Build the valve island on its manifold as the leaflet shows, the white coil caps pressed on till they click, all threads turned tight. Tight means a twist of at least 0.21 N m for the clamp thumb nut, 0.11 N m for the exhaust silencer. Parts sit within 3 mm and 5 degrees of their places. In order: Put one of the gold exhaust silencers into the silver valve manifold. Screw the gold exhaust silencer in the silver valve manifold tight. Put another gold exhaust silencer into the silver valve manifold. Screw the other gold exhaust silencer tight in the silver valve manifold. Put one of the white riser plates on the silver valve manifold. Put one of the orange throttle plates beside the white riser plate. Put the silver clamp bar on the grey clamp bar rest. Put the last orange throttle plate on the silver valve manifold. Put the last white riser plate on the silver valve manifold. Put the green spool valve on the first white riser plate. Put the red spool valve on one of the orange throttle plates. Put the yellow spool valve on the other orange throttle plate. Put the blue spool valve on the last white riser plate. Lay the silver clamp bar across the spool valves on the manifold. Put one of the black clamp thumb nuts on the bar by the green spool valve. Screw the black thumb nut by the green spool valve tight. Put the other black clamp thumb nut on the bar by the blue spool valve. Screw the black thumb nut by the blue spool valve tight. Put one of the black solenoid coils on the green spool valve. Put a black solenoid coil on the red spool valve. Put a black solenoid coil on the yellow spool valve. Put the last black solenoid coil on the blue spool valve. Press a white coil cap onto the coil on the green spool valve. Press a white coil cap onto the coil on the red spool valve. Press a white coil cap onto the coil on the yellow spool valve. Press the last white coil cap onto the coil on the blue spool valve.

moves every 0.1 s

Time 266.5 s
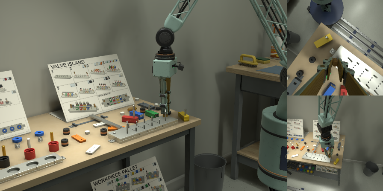C516 R523638662500600500460500408020e595460658

R500500500500539500500
R500500501500542500500
R500500501500542500500
R500500501500541500500
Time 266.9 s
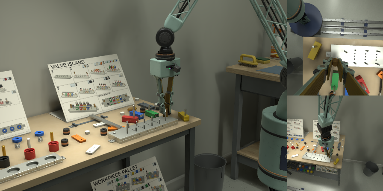C516 R523638662500600500419500442020e595460658

R500500501500541500500
R500500501500542500500
R500500501500542500500
R500500501500542500500
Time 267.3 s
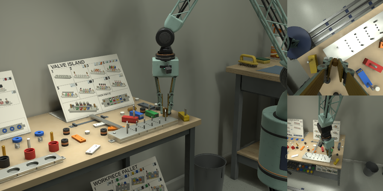C516 R523638662500600500400500508020e595460658

R500500501500541500500
R500500501500541500500
R501500501500542500500
R501500501500542499500
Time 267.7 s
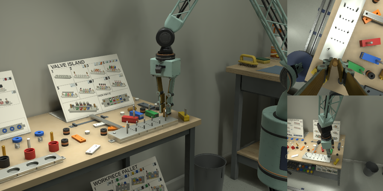C516 R523638662499600499423500564020e595460658

R501500501500542499500
R501500501500541499500
R501500501501541500500
R501500501500542499500
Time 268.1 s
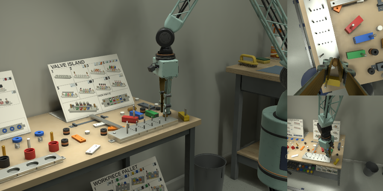C516 R523638662500600500474500597020e595460658

R501500501500542500500
R501500501500542500500
R501500500501541499500
R501500500500541499500
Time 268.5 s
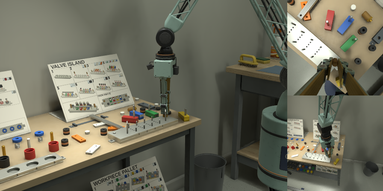C516 R523638662500600500528500596020e595460658

R501500500500542499500
R501500501500542500500
R501500500500541500500
R501500500500541500500
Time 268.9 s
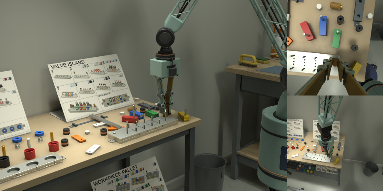C516 R523638662500600500578500562020e595460658

R501500500500542500500
R501500500500542500500
R500500500500542500500
R500500500499541500500
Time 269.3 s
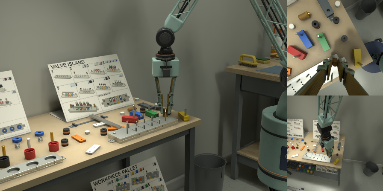C516 R523638662500600500600500497020e595460657

R500500500499541500500
R500500500500541500500
R500500500500542500500
R500500500500542500500
